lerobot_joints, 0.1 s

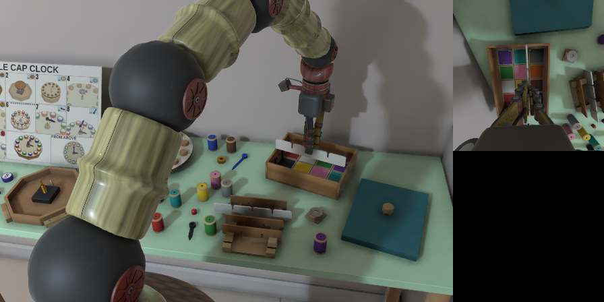R joints 11 49 20 61 1 51 88, 759 -133 103, -1 1 -100, -99 16 1, 2. Torso joints 277. Base. Camera -217 -280 843, 74 29 -61, 33 -94 -5
{"j1.pos": 10.6, "j2.pos": 48.7, "j3.pos": 20.2, "j4.pos": 60.7, "j5.pos": 0.7, "j6.pos": 50.6, "j7.pos": 88.3, "grip.pos": 1, "t1.pos": 277.2, "forward.pos": 0.0, "left.pos": 0.0, "turn_left.pos": 0.0}

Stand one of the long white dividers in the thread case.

{"j1.pos": 10.6, "j2.pos": 48.9, "j3.pos": 20.3, "j4.pos": 60.7, "j5.pos": 0.7, "j6.pos": 50.4, "j7.pos": 88.3, "grip.pos": 0, "t1.pos": 277.2, "forward.pos": 0.0, "left.pos": 0.0, "turn_left.pos": 0.0}
